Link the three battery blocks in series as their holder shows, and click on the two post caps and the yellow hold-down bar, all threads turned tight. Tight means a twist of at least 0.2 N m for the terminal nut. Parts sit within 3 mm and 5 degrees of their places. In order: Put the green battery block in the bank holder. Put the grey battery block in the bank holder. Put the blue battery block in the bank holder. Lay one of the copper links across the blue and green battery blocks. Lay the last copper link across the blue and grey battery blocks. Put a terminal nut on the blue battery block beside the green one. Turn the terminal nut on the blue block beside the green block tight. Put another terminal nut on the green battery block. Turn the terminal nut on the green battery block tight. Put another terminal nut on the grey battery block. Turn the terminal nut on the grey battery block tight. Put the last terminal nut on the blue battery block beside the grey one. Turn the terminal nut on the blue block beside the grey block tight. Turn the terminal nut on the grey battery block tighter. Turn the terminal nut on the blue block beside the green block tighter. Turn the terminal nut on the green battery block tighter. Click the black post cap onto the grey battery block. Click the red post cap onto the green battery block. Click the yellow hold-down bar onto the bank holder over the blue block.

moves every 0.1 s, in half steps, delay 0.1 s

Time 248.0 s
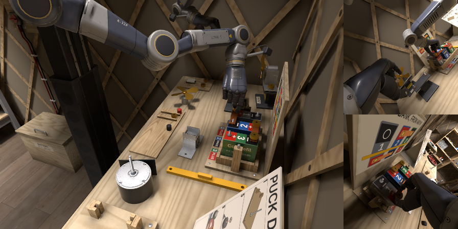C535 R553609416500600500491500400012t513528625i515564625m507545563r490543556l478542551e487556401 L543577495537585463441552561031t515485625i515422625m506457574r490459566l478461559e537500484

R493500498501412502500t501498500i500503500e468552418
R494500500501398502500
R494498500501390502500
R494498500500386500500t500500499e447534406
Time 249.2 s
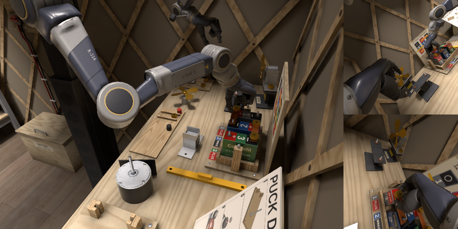C535 R552610415499600499581501558016t514525624i515569625m507543572r490540562l479539558e469564356 L543577495537585463441552561031t515485625i515422625m506457574r490459566l478461559e537500484

R500498500502414499500r500500502
R500496500502412499500r500500502
R498496501502418499500
R498496501502430499500
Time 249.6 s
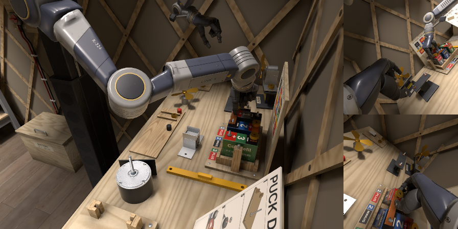C535 R553609415499600500530501595016t514525624i515569625m507543573r490540565l478539559e479556361 L543577495537585463441552561031t515485625i515422625m506457574r490459566l478461559e537500484

R496496501502460499500
hold
Rt501501501r500500501
hold
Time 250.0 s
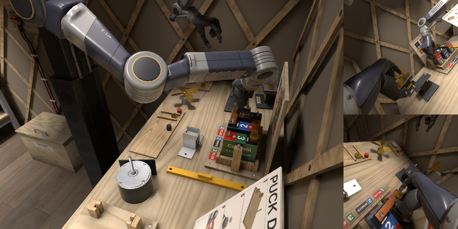C535 R553609416499600501505499600016t515525624i515569625m507543573r490540565l478539559e483553364 L543577495537585463441552561031t515485625i515422625m506457574r490459566l478461559e537500484

R497500499
Rt500502500i500499500
Rt500506500i500495500
R497500499
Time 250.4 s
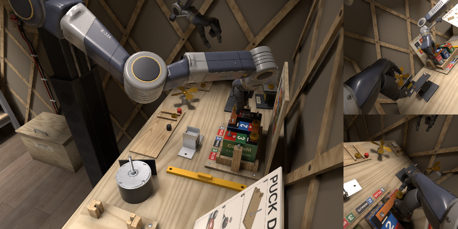C535 R553609416499600501506500600014t515526625i515568625m507543573r490540566l478539559e483553364 L543577495537585463441552561031t515485625i515422625m506457574r490459566l478461559e537500484

R497500499t500506500i500495500
R497500499500502500500t500503499i500497499
R497500499500508500500t500508498i501492498m500500499r500500498l501500499
R497500499500516500500t501512496i502488496m500500497r500500497l501500497e491502486
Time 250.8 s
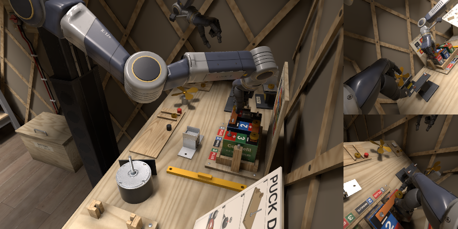C535 R553609416499600501507500600010t515530625i515566626m507543573r490540566l478539559e482554364 L543577495537585463441552561031t515485625i515422625m506457574r490459566l478461559e537500484

R497500499497536499500t501513496i502487496
R497500497497562499500t501514496i502487496m500500497r500500497l501500497
R495498498500580500500m500500497r500500497e445548475
R497498497500586500500m500500497l500500498
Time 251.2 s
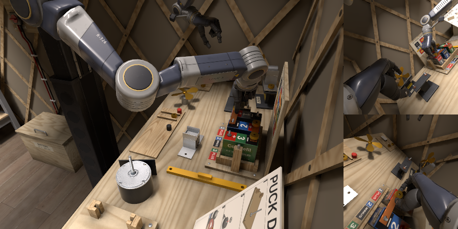C535 R553610416499600499541501591008t515531624i515565625m507543570r490540562l479539556e474560358 L543577495537585463441552561031t515485625i515422625m506457574r490459566l478461559e537500484

R497498499500590500500t503513496m500500497r500500497l500500498
R497498499500590500500
R497498499500590500500m500500497r500501497l500501498
R497498499500594500500
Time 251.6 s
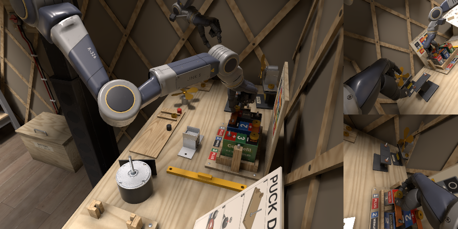C535 R553610416499600500589501546008t515531624i516565625m507543567r490540559l479539554e466568359 L543577495537585463441552561031t515485625i515422625m506457574r490459566l478461559e537500484

R497498499497600499500
R497498499497604499500m500501498r500501498l500501499
R499498498498608501500
R499498498498612501500
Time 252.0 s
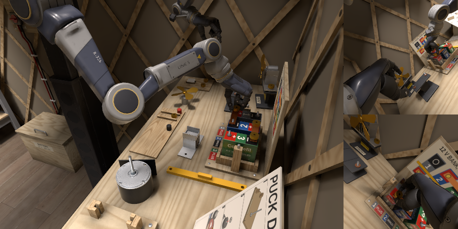C535 R552610416499600501596501472009t515531624i516565625m507544564r490541557l478541552e470571373 L543577495537585463441552561031t515485625i515422625m506457574r490459566l478461559e537500484

R499498498498614501500m500501499r500502499l500501499e562466587
R499498498498612501500
R499498498498610501500
R499498498498602501500t503515496i501490497
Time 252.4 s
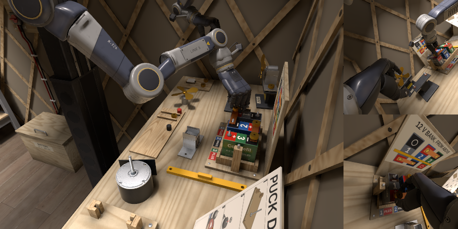C535 R553610416500600501542501409010t514529624i516563625m507545562r490543556l478542551e482563392 L543577495537585463441552561031t515485625i515422625m506457574r490459566l478461559e537500484

R499496498498588501500
R497496497499566503500
R495496498501534502500
hold
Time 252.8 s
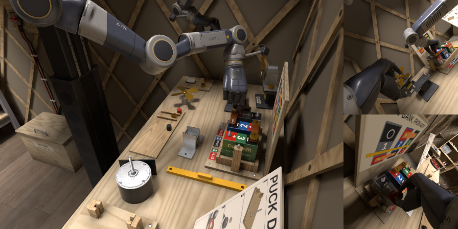C535 R553610416500600500486500401010t513529624i515563625m507545562r490543556l478542551e488553405 L543577495537585463441552561031t515485625i515422625m506457574r490459566l478461559e537500484

Rt506515496
hold
Rt503509498i501494499
R497498499500498500500t499502500i500499500
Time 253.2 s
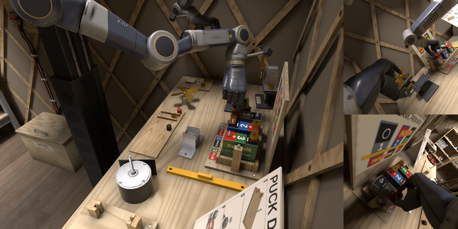C535 R553610416500600500484500401010t515529624i515563625m507545562r490543556l478542551e488553406 L543577495537585463441552561031t515485625i515422625m506457574r490459566l478461559e537500484

R499498498500484500500t498499500i500501500
R497498497501456502500t499497500i500502500
R497498497501430502500i500502500e475548433
R495500498501412502500
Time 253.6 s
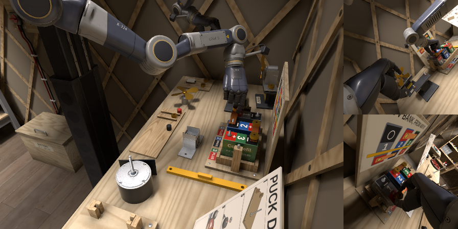C535 R553609416500600500507500400014t513526625i515566625m507545562r490543556l478542551e485560397 L543577495536585463441552561031t515485625i515422625m506457574r490459566l478461559e537500484

R494500500502402499500i500500499
R496498499502398499500
R496498499500398500500t500500499e452532415
R498498501500398500500t501499500i500501501m500499504r500498502l501498502
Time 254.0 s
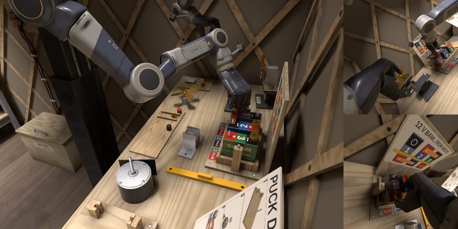C535 R553610415499600500573501432015t513526625i515566624m507545562r490543556l478542551e474570378 L543577495537585463441552561031t515485625i515422625m506457574r490459566l478461559e537500484

R498498501502398499500m500499507r500498504l501498503
R498498501502398499500t501500500i500501501m500498507l501498506e461504435
R497498499502400499500i500501500m499500505r500499506
R499498498502404499500m499500505
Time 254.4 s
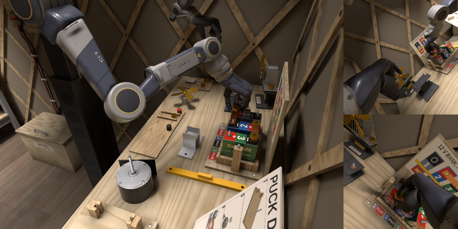C535 R552610416499600500600501503015t514525624i515568626m507543569r490541560l479540555e465571364 L543577495537585463441552561031t515485625i515422625m506457574r490459566l478461559e537500484

R499498498502406499500t501500500m500500502r500500504l500500502
R499498498501408502500m500500502r500500502l500500502
R501498496501410502500m500500502r500500502
R501498497503410501500
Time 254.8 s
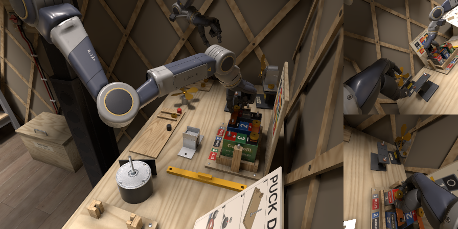C535 R552610415499600499574502568016t515525624i515569625m506543573r490540565l479539558e470564358 L543577495537585463441552561031t515485625i515422625m506457574r490459566l478461559e537500484

R500498500503408501500
R498496501502414499500
R498496501502426499500
R498496501502450499500
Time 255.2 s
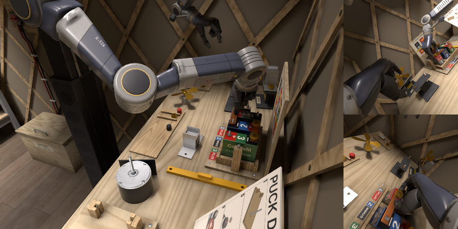C535 R553610415499600499517501599016t515525624i515569625m506543574r490540565l479539559e482555364 L543577495537585463441552561031t515485625i515422625m506457574r490459566l478461559e537500484

R496496501502478499500
hold
Rl500500501
hold
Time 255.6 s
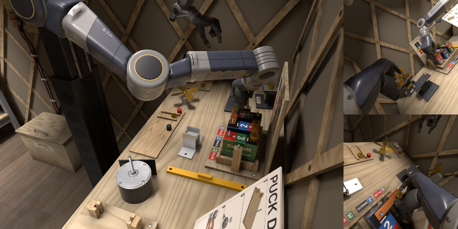C535 R553609416499600500501500600015t515525624i515569625m506543574r490540565l479539559e484553366 L543577495537585463441552561031t515485625i515422625m506457574r490459566l478461559e537500484

Rt500505500i500495500
hold
R496500501499502498500i500495500
R496500499499504498500t500504500i500501500
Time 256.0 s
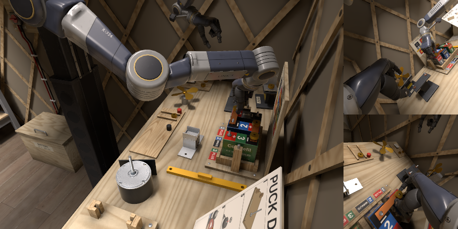C535 R553609416499600500501500600011t515529624i515566626m506543574r490540566l478539560e483553366 L543577495537585463441552561031t515485625i515422625m506457574r490459566l478461559e537500484

R495498498500508500500t500504499i501495499l500500499
R497498499500516500500t500508497i501490497m500500498r500500498l501500498e494502487
R497500499500536500500t501512496i502485496m500500497r500500497l501500497
R497500497500562500500i502487496m500500497
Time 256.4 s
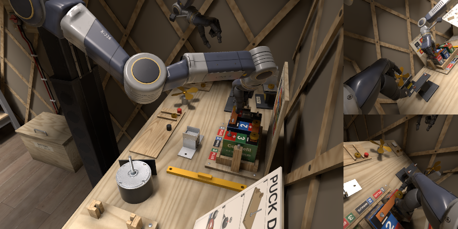C535 R553610416499600500512500599009t515530624i515565625m506543573r490540564l479539558e480556363 L543577495537585463441552561031t515485625i515422625m506457574r490459566l478461559e537500484

R495498498500580500500t502512497m500500497r500500497l500500497e443550475
R495498498500588500500m500500497r500500497
R497498497500590500500m500500497l500500498
R497498499500590500500t503511497m500500497r499500497l501501498
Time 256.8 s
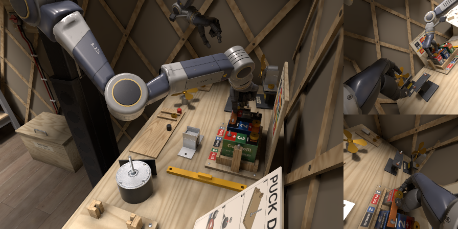C535 R553610416499600500566500575008t514531624i516565625m506543569r491540561l479540555e468566359 L543577495537585463441552561031t515485625i515422625m506457574r490459566l478461559e538500484

R497498499498590501500
R497498499498594501500m500500497r500501497l500501498
R498498501498598501500
R497498499497604499500t504512497m500500497l500501498
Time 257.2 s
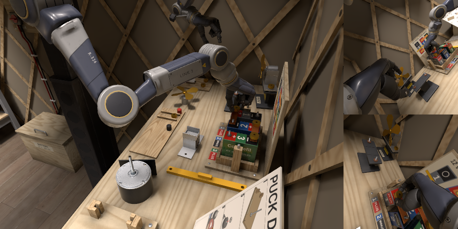C535 R552610416499600500599501514008t514530624i516564625m507543566r490541558l479541553e465572366 L543577495537585463441552561031t515485625i515422625m506457574r490459566l478461559e538500484

R497498499497608499500
R499498498498612501500i501488497m500501498r499501499l500501499
R499498498498612501500e564468582
R497498499498612501500
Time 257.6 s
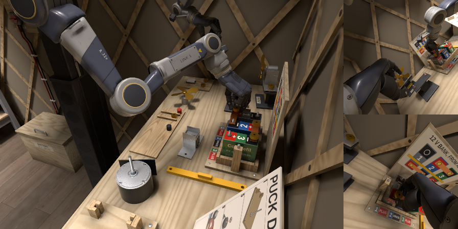C535 R552610415499600501578501437009t512529624i516563625m507544563r490542556l478542551e475570382 L543577495537585463441552561031t515485625i515422625m506457574r490459566l478461559e537500484

R501498502498612501500t508513497i500491497m500501500r500502499
R501498504498602501500
R501498504500586500500t512513497
R501496502500560500500
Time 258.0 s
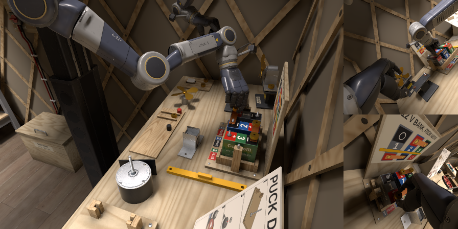C535 R552610415499600500510500401009t510529624i515562625m507545563r490543556l478542551e485558401 L542577495537585463441552561031t515485625i515422625m506457574r490459566l478461559e537500484

R497496499500528500500
Rt507513496i501491498
R493498498t501510497i501492498
Rt500511497i501491498
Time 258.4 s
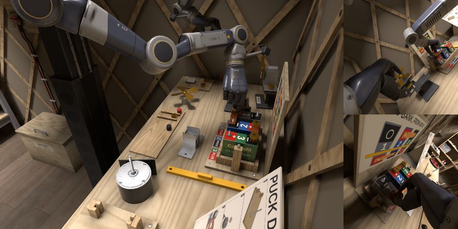C535 R553610416500600500491500400009t519530624i515564625m507545563r490543556l478542551e487555404 L543577495536585463441552561031t515485625i515422625m506457574r490459566l478461559e537500484

Rt500512497i502489497
R496498499501508502500
R496498499501518502500t500512497
R496498499500518500500
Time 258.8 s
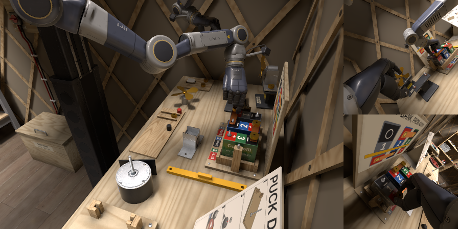C535 R553610416499600500487500401009t518530624i516564625m507545563r490543556l478542551e488553406 L543577495537585463441552561031t515485625i515422625m506457574r490459566l478461559e537500484

hold
hold
Rt501509497i500491497
Rt500503499i500497499
R496498499500502500500t500499500i500501500
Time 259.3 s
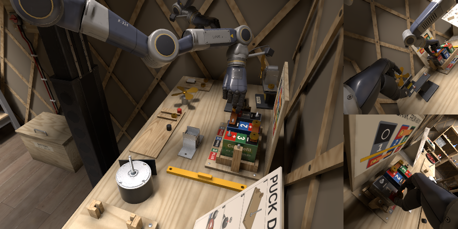C535 R553610416499600500481500402009t516530624i515564625m507545563r490543556l478542551e489552407 L543577495537585463441552561031t515485625i515422625m506457574r490459566l478461559e537500484

Rt500498500i500502500
Rt500497500i500503500
Rt500496500i500504500
Rt500494500i500506500m500499505r500498504l501498503
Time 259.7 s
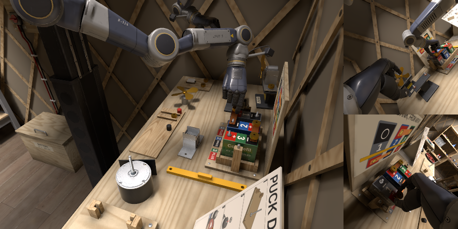C535 R553610416499600500480500402014t516527624i515567625m507545563r490543556l478542551e489551407 L543577495537585463441552561031t515485625i515422625m506457574r490459566l478461559e537500484

Ri500504500m500499506l500499503
Rt499497500m500500506r500498507l501498505
Rt499498500m500500506r500500504l500499503
Rt499499500m500499505r500500504
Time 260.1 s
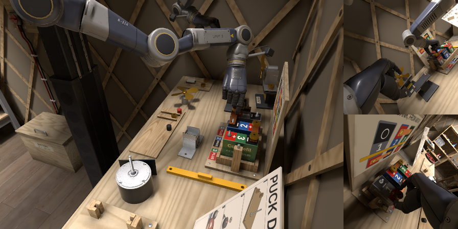C535 R553610416499600500480500402021t516522624i515572625m507544569r490541561l479540555e489551407 L543577495537585463441552561031t515485625i515422625m506457574r490459566l478461559e537500484

Rr500500502l500500502
R495496498500498500500m500500502r500500502
R492482501500492500500r500500502
R488472502500482500500l500500502
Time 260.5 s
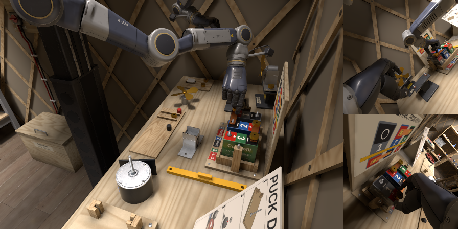C535 R552609416499600500482500402021t515521624i516572625m507543574r490541564l478540558e488553406 L543577495537585463441552561031t515485625i515422625m506457574r490459566l478461559e537500484

R477482508500464500500r500499501e482538460
R469498513500448500500
R463508515500442500500
R462510517500440500500
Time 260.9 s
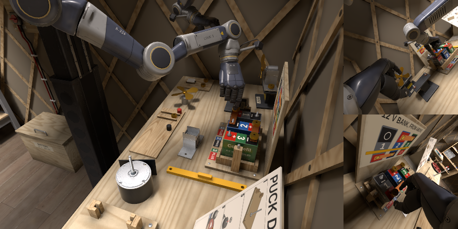C535 R548606418499600500512500401021t515521624i516572625m507544574r490540566l478540559e482563396 L543577495537585463441552561031t515485625i515422625m506457574r490459566l478461559e537500484

R463510517502438499500l501499500
R463512517502438499500
R458512521500440500500e458534453
R453514523500440500500e455530456
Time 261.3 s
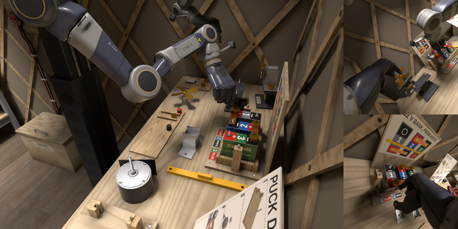C535 R540609422499600500556500417021t515521624i516572625m507544574r490540566l479539560e472573386 L543577495537585463441552561031t515485625i515422625m506457574r490459566l478461559e537500484

R444518528500440500500e444534460 L497498499
R433522534502440499500e436536467
R421526540502450499500e433536477
R411530543500462500500e433532491
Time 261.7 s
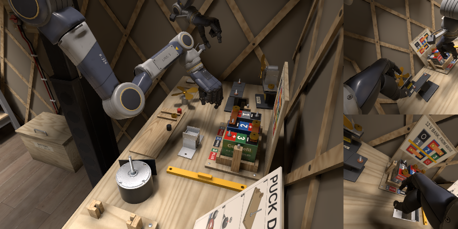C535 R527614429500600500587500451021t515521624i516572625m507544574r490540566l479539560e458581379 L543577495536585463441552561031t515485625i515422625m506457574r490459566l478461559e537500484

R408532547500472500500e435528501
R408530547500476500500e436524505
R411530543500478500500e437520507
R418530539500482500500
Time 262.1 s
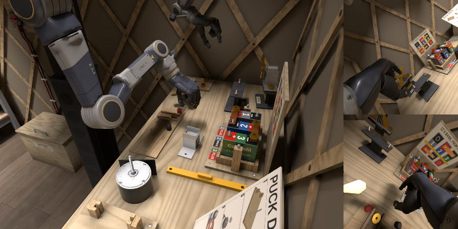C535 R507620440500600500596500471021t515521624i516572625m507544574r490540566l479539560e443586380 L543577495537585463441552561031t515485625i515422625m506457574r490459566l478461559e537500484

R442530528501488502500
R469528515501492502500
R489518504
hold
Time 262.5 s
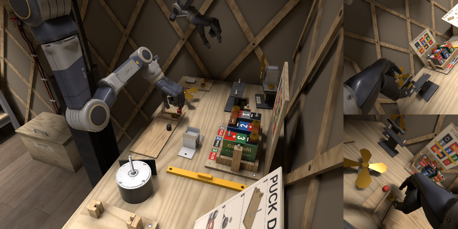C535 R496627446499600500598501480021t515521624i516572625m507544574r490540566l479539560e436588381 L543577495537585463441552561031t515485625i515422625m506457574r490459566l478461559e537500484

hold
R497500499
R497502499
R497510499
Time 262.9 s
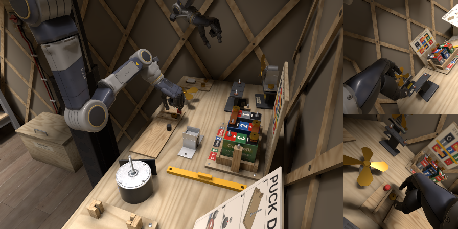C535 R497627446499600500598501480021t515521624i516572625m507544574r490540566l479539560e436588381 L543577495537585463441552561031t515485625i515422625m506457574r490459566l478461559e537500484

R498520501501500497500
R498528501
R496530501
R496526501
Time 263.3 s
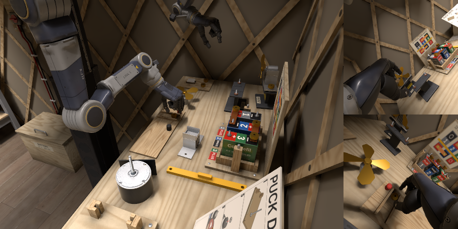C535 R497632446500600500598500480021t515521624i516572625m507544574r490540566l479539560e433588381 L543577495537585463441552561031t515485625i515422625m506457574r490459566l478461559e537500484

R498522501e504500499
R498512501e506498498
hold
hold
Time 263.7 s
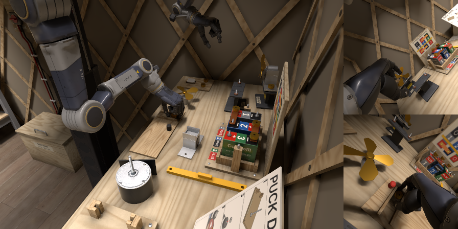C535 R496636446500600500598500480021t515521624i516572625m507544574r490540566l479539560e434588381 L543577495537585463441552561031t515485625i515422625m506457574r490459566l478461559e537500484

hold
Rt500505500i500495500
hold
Ri500495500
Rt500504500i500495500
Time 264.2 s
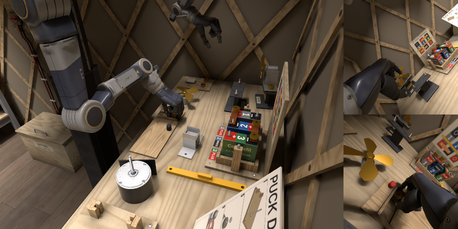C535 R496636446500600500598500480015t515526624i516568625m507544574r490540566l479539560e434588381 L543577495537585463441552561031t515485625i515422625m506457574r490459566l478461559e537500484

Rt500504500i500495500
Rt500504500i500495500
Rt500503499i500496499
Rt501511497i502488496m500500498r500500498l500501498
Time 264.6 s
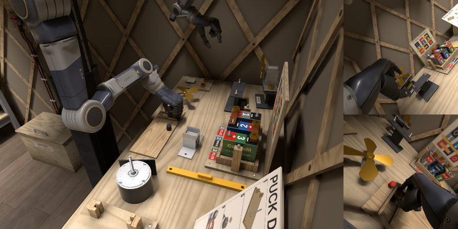C535 R496636446500600500598500480011t515528625i515564626m507544574r490540566l479539560e434588381 L543577495537585463441552561031t515485625i515422625m506457574r490459566l478461559e537500484

Rt502520494i503481493m500500497r500500497l501500497
Rt502523492i503479492m500500497r500500497l501500497
Rt502523492i503479492m500500497r500500497l501500497
Rm500500497r500500497
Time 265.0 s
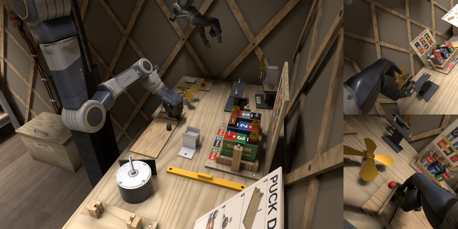C535 R496636446500600500598500480009t515530624i515563625m507544571r490540562l479539556e434588381 L543577495537585463441552561031t515485625i515422625m506457574r490459566l478461559e537500484

Rm500500497r500500497l500500498
Rm500500497r500500497l500500498
hold
R501490496m500500497r500501498l500501498
